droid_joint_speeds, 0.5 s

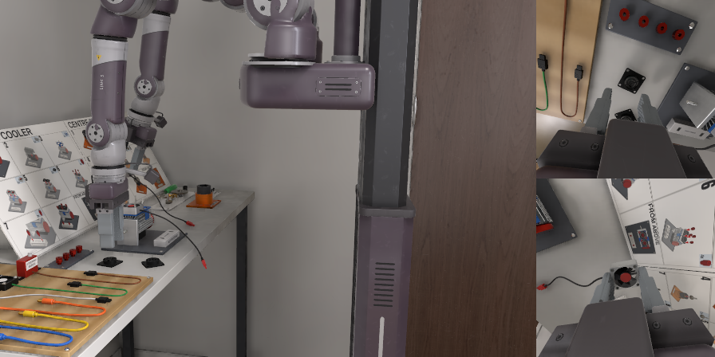R joints 1 62 4 105 1 -11 -81, 510 -199 915, 33 -1 -94, 93 -20 32, 39. L joints -10 64 30 81 -3 6 16, 414 126 819, -1 1 -100, 4 -100 -1, 42. Torso joints 862. Base. Camera -41 1166 1159, 12 -97 -19, -99 -12 1

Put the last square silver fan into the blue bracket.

[-0.45, 0.01, -0.12, 0.11, 0.27, 0.42, 0.03, 0.65, 0.00, 0.00, 0.00, 0.00, 0.00, 0.00, 0.00, 0.55, 0.000, 0.000, 0.000, 0.000]
